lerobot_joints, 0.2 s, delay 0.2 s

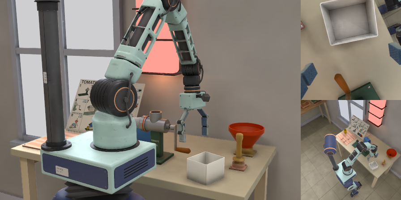R joints 16 29 15 113 -19 43 -69, 456 -55 133, -6 -9 -99, -98 17 5, 136. Torso joints 399. Base. Camera -815 -682 573, 82 54 -20, 55 -84 -1
{"j1.pos": 16.1, "j2.pos": 29.2, "j3.pos": 14.8, "j4.pos": 113.4, "j5.pos": -18.5, "j6.pos": 43.0, "j7.pos": -69.0, "grip.pos": 99, "t1.pos": 398.6, "forward.pos": 0.0, "left.pos": 0.0, "turn_left.pos": 0.0}

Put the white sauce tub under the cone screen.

{"j1.pos": -1.0, "j2.pos": 32.2, "j3.pos": 4.1, "j4.pos": 115.0, "j5.pos": -34.3, "j6.pos": 46.2, "j7.pos": -45.9, "grip.pos": 99, "t1.pos": 398.5, "forward.pos": 0.0, "left.pos": 0.1, "turn_left.pos": 0.0}
